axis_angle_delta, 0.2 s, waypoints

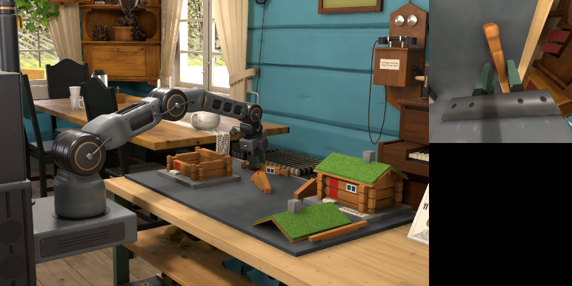R 743 64 49, 30 8 -95, 92 26 31, 27. Base. Camera -503 -1430 487, 57 80 -19, 82 -58 0

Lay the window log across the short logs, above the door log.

position: 0.4 -0.3 -1.4; rotation: 0.13 -0.93 -0.34 0.2
base: 0.0 0.0 0.0
